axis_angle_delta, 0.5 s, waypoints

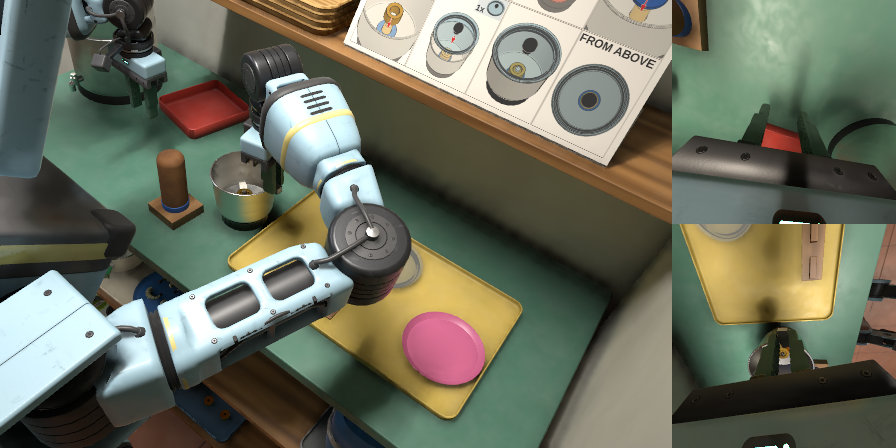R 535 -99 880, 4 -2 -100, -98 -21 -4, 14. L 539 257 848, 0 0 -100, 0 100 0, 40. Base. Camera 9 -576 1505, 59 38 -71, 63 -77 12

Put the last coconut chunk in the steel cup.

right position: -1.1 10.6 -0.3; rotation: 0.04 0.09 1.00 21.1; gripper: 1.2
left position: 0.0 0.0 0.0
base: 0.0 0.0 0.0
